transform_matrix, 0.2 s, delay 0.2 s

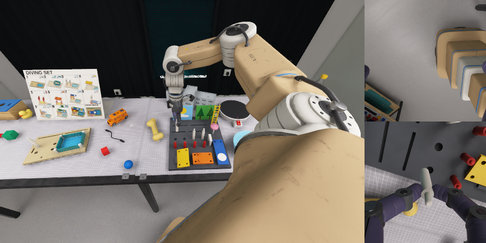R 409 -421 888, 0 0 -100, -86 51 0, 7, tips 0 -10 145, 0 13 146. L 404 355 1135, 0 0 -100, 0 -100 0, 126, tips 0 75 146, 0 -74 147. Base. Head -50 45. Camera 74 -63 1382, 45 -54 -71, -77 -64 0
right matrix: -0.508 -0.862 -0.002 0.409 -0.862 0.508 0.001 -0.421 0.000 0.002 -1.000 0.888; gripper: 0.007; thumb: 0.000 -0.010 0.145; index: 0.000 0.013 0.146
left matrix: 1.000 0.000 -0.002 0.404 0.000 -1.000 0.000 0.355 -0.002 0.000 -1.000 1.135; gripper: 0.126; thumb: 0.000 0.075 0.146; index: 0.000 -0.074 0.147
base: 0.000 0.000 0.000
head: -0.871 0.784

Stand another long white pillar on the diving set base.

right matrix: -0.508 -0.861 -0.002 0.408 -0.861 0.508 0.001 -0.421 0.000 0.002 -1.000 0.888; gripper: 0.000; thumb: 0.000 0.020 0.125; index: 0.000 -0.031 0.114
left matrix: 1.000 0.000 -0.003 0.404 0.000 -1.000 0.000 0.355 -0.003 0.000 -1.000 1.135
base: 0.001 0.000 0.003
head: -0.868 0.783
